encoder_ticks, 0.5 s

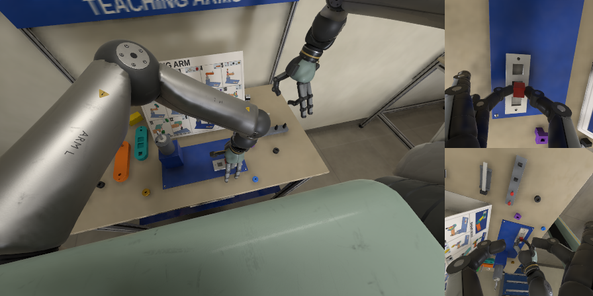R joints 125 54 -127 95 -77 34 -77, 513 -341 1071, -11 26 -96, -91 -41 0, 40, tips 0 -30 129, 23 103 129, 0 28 131, -23 102 129. L joints 99 -22 -121 89 -69 3 19, 408 -106 869, 17 17 -97, 99 -2 17, 14, tips 0 17 145, 23 -86 142, 0 -15 146, -23 -78 145. Torso joints 776. Base. Camera 121 -19 1486, 49 -11 -86, -22 -98 0
3467,2668,607,3125,1171,2436,1174,40,0,-30,129,23,103,129,0,28,131,-23,102,129,3172,1799,671,3059,1268,2082,2269,14,0,17,145,23,-86,142,0,-15,146,-23,-78,145,776,0,0,2048

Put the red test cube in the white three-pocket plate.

3467,2668,607,3125,1171,2436,1174,40,0,-29,129,23,103,128,0,28,131,-23,102,130,3155,1780,666,3040,1248,2069,2272,0,0,6,140,23,-86,142,0,4,138,-23,-78,145,776,0,0,2048
